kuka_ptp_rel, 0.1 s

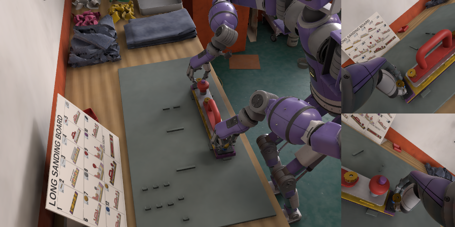R joints 109 63 -99 140 36 -82 93, 426 -186 63, 0 0 -100, 99 -16 0, 22, tips 10 29 124, 25 64 125, 6 66 126, -10 42 56. L joints 114 68 -104 138 39 -65 74, 431 181 64, 0 0 -100, -99 17 0, 22, tips 20 -28 125, 24 -64 126, 6 -64 125, -10 -43 56. Torso joints 398. Base. Camera 695 856 915, -9 -71 -70, -98 19 -7

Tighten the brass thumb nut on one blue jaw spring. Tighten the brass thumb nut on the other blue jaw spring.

R: PTP_REL {A1 1.10, A2 3.02, A3 -0.69, A4 -1.19, A5 3.29, A6 8.50, A7 -11.73}
R: GRIP(32.9)
R: SET_thumb({thumb_x 1.8, thumb_y -2.4, thumb_z 0.0})
R: SET_index({index_x -0.6, index_y 3.1, index_z 0.0})
R: SET_middle({middle_x 0.0, middle_y 1.3, middle_z 0.0})
R: SET_ring({ring_x 0.0, ring_y -0.5, ring_z 2.5})
L: PTP_REL {A1 0.02, A2 -3.85, A3 0.18, A4 -0.16, A5 0.69, A6 -8.34, A7 10.36}
L: GRIP(34.3)
L: SET_thumb({thumb_x -1.8, thumb_y 2.4, thumb_z -0.5})
L: SET_index({index_x -0.5, index_y -2.8, index_z 0.0})
L: SET_middle({middle_x 0.4, middle_y -2.2, middle_z 0.0})
L: SET_ring({ring_x 0.0, ring_y 0.5, ring_z 2.5})
